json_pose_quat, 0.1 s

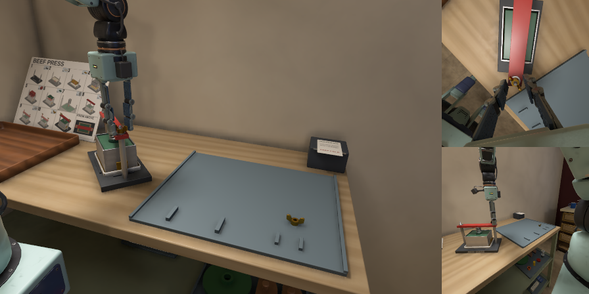R 481 6 181, 0 0 -100, 88 -48 0, 38. Base. Camera -173 -371 440, 90 15 -40, 18 -98 5
{"arm": {"position": [0.481, 0.006, 0.181], "rotation": [0.002, 0.859, 0.512, 0.001], "gripper": 0.038}, "base": [0.000, 0.000, 0.000]}

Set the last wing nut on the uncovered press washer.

{"arm": {"position": [0.481, 0.005, 0.196]}}
